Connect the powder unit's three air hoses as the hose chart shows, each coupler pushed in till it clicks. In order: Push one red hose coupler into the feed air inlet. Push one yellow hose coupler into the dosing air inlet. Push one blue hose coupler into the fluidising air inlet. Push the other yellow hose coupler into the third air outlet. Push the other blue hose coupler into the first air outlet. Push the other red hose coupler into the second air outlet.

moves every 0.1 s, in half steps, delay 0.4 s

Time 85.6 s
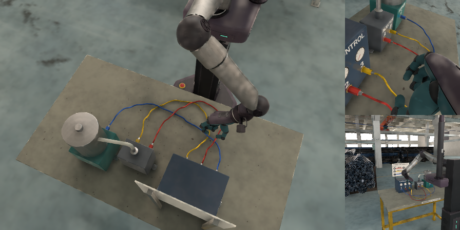C565 R534759343484591463408500540016t517525607i517569608m506544574r490540566l479539560e512655386

done
